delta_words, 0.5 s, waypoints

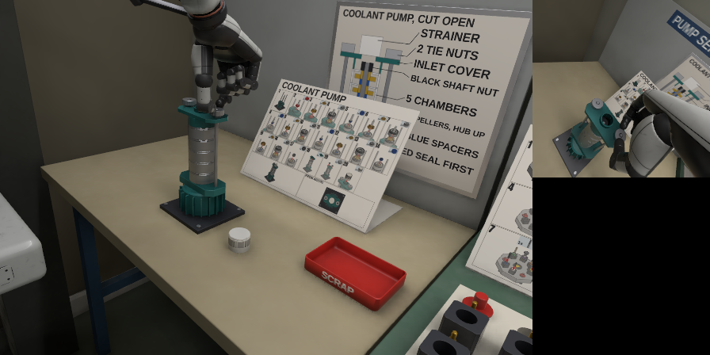R -85 203 755, 0 100 0, 36 0 93, 10, tips 24 42 155, 26 86 157, 9 61 97, -14 57 87, -30 57 78. Base. Camera 457, 3 41 91, 100 -7 0

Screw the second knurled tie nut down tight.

R down 3 near 1 cw 27 close 10t504521491i503481490m500501493r499501495l500502495 B500500500
